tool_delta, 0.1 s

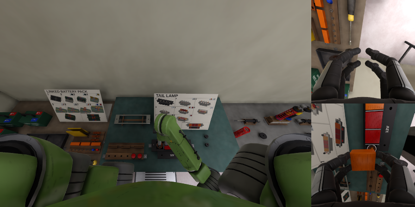R 39 654 192, -1 99 11, 1 11 -99, 53, tips 18 -35 146, 18 35 146, -18 34 146, -18 -35 146. L -587 694 -10, -15 99 0, 14 3 -99, 10, tips 18 13 146, 18 -13 146, -18 -13 146, -18 13 146. Base. Head 0 57. Camera 818, 0 84 55, 100 0 0

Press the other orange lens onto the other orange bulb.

R490525541490501501485t500528491i500460485m500461485r500540486 L500500500500500500499t500500500i500500500m500501500r500500500 B500500500 E500499
